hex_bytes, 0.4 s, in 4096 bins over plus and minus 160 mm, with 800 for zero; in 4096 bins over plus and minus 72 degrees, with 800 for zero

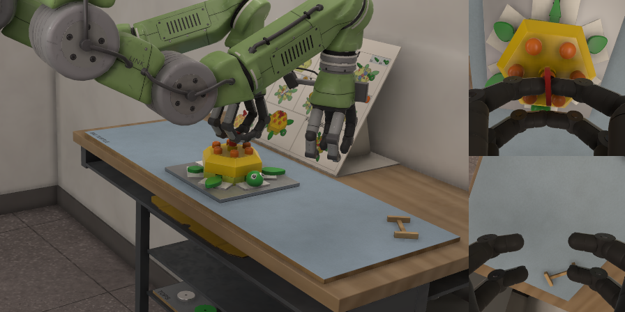R 181 393 1211, 0 100 0, 38 0 92, 40, tips 19 -28 131, 18 28 131, -18 28 131, -18 -28 131. L 30 431 1395, 0 100 0, 75 0 66, 0, tips 19 9 130, 18 -8 130, -18 -5 129, -18 6 129. Base. Camera 522, 2 31 95, 100 -5 0

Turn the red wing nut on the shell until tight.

800800800800800800AF180080080080080080080080080080080080084A75080780A801D57FFF800800800800800800800800800800800800800800800
